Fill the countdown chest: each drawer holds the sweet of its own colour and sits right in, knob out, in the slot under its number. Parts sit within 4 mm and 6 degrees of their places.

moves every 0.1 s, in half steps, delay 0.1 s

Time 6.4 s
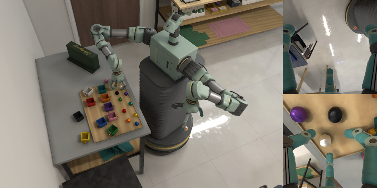C552 R462859551503600502416501554061t500462646i533519647m466519647e426778607 L567788440500600500438500578142t500582647i571459647m429459647e628764443

Rt500512500i489494500m511494500
Rt500512500i489494500m511494500
Rt500512500i489493500m511494500
Rt500501500i498498499m502499499
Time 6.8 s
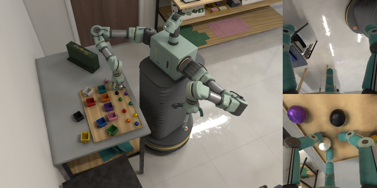C552 R462860551503600502414501551032t500477647i521512647m478513647e426778607 L567788440500600500438500578142t500582647i571459647m429459647e628764443

R501494502t500502498i496498497m505496497
R491474498500496500500t500503497i497498497m506494496
R474452495500492500500t500507498i495497498m507493497
R433442486500484500500t500507498
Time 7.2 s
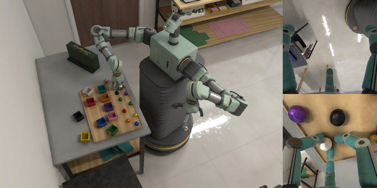C552 R461858551502600502413501549027t500477646i516509644m481513646e426775608 L567788439500600500438500578142t500582647i571459647m429459647e628764443

R393448477499474498500
R362458470501468498500t500506498m505493497
R349466467501464498500
R346474466500462500500
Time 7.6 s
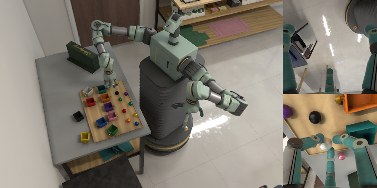C552 R441849546503600503406502535024t500478646i513507644m481513646e427768610 L567788440500600500438500578142t500582647i571459647m429459647e628764443

R348480465500462500500
R355490468501464502500
R371500471501466502500
R405518480501474502500m504492497
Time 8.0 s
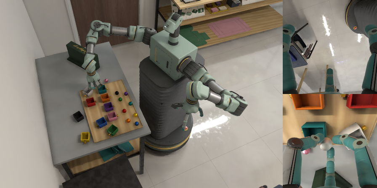C552 R414846539504600504401503513024t500478647i513507644m481513646e427768602 L567788439500600500438500578142t500582647i571459647m429459647e628764443

R443530490
R476524497501494502500
hold
hold
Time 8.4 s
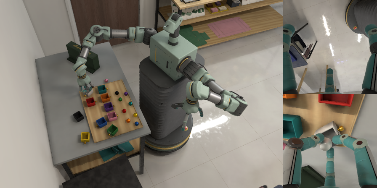C552 R404851537503600505400503504024t500478647i513507644m480513646e427771597 L567788439500600500438500578142t500582647i571459647m429459647e628764443

R501498502
R501498502498500501500
hold
hold
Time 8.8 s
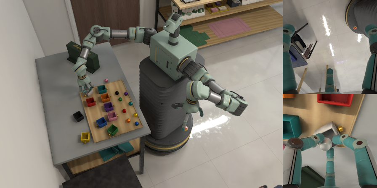C552 R404851537503600505400502504024t500478647i513507644m480513646e427771597 L567788440500600500438500578142t500582647i571459647m429459647e628764443

R501500504t500504498m504494498
Rt500502499m501498499
R502500501t500499500i501500500m499500500
R502500501t500498500i502501500m498501500
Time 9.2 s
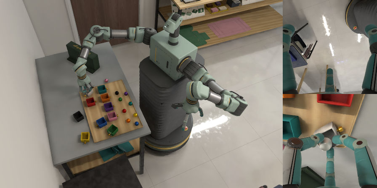C552 R404851537503600504400502504025t500477647i513507644m479513647e427771598 L567788440500600500438500578142t500582647i571459647m429459647e628764443

R502498501t500497500i503502500m497501500
R501496502t500496500i504503500m497502500
Rt500489500i514508502m490505500
Rt500482500i521512503m484509500
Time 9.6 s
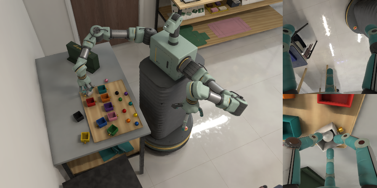C552 R404851537503600504400502504037t500471647i518511644m475516647e427771597 L567788440500600500438500578142t500582647i571459647m429459647e628764443

Rt500476500i526515502m478512500
Rt500477500i525514501m479511500
Ri517510500m486507500
hold
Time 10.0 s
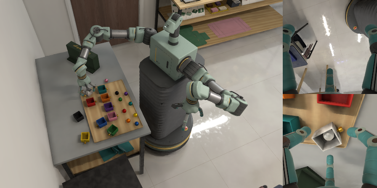C552 R404851537503600504400502504095t500444647i547527647m451528647e427771597 L567788440500600500438500578142t500582647i571459647m429459647e628764443

hold
R507494517503492497500t500496500i504502500m497502500
R512490534505482496500
R517486551509472495500
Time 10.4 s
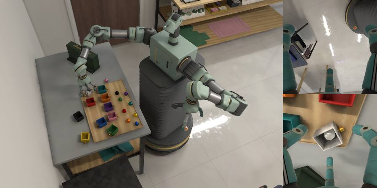C552 R405851539504600506400504500104t500439647i552530647m448530647e427770599 L567788439500600500438500578142t500582647i571459647m429459647e628764443

R521486558509468495500i501501500
R521488558511470495500
R517490549509474495500
R512502532
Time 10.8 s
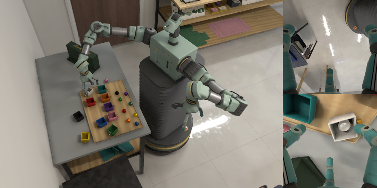C552 R408849549504599513402507481106t500439647i553531647m447530647e427767605 L567788440500600500438500578142t500582647i571459647m429459647e628764443

R505514515504492499500
R501522504
R501520502
R501510504
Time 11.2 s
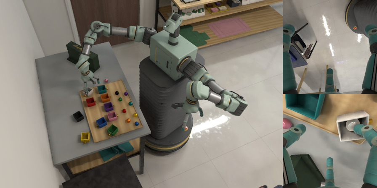C552 R409852551505599515403508478106t500439647i553531647m447530647e427768605 L567788439500600500438500578142t500582647i571459647m429459647e628764443

R504504507
R503500510
R503500510
hold
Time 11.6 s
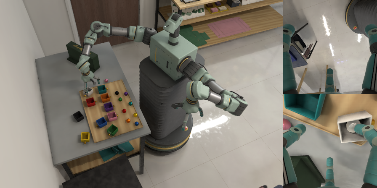C552 R409852551504599514403507478107t500439647i554531647m447530647e427769606 L567788440500600500438500578142t500582647i571459647m429459647e628764443

R502496506i499499500
R501486504
R501476502500502500500
R496472493498504501500
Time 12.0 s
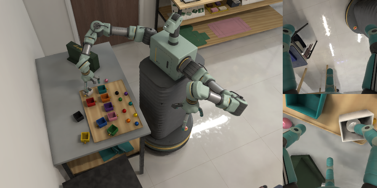C552 R409851552504599514403508478106t500439647i553531647m447530647e427767607 L567788440500600500438500578142t500582647i571459647m429459647e628764443

R492476481496508501500
R486486467494512502500
R481496458492516502500
R479504450493520504500
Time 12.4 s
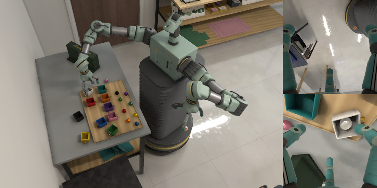C552 R407848548505599512402507483106t500439647i553531647m447530647e427767605 L567788440500600500438500578142t500582647i571459647m429459647e628764443

R478504446491522505500
R478506446491522505500
R479504450491520505500
R482504459493516504500
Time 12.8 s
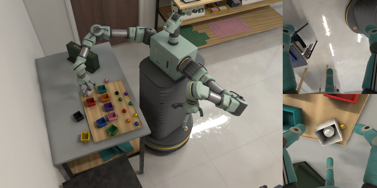C552 R402849536503600506400503498106t500439647i553531647m447530647e427770596 L567788439500600500438500578142t500582647i571459647m429459647e628764443

R487502469495512504500
R493500483
hold
hold
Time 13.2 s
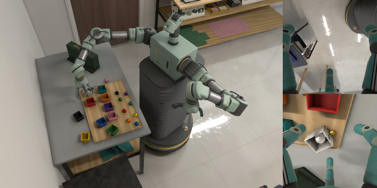C552 R401850532502600504400502503106t500439647i553531647m447530647e427772592 L567788439500600500438500578142t500582647i571459647m429459647e628764443

hold
R499510502503500497500t500508500i492496500m506497500
R498522501510502493500t500512500i489494500m509495500
R498532499514502490500i489494500m509495500
R499532498516502491500t500506500i490494500m509494500
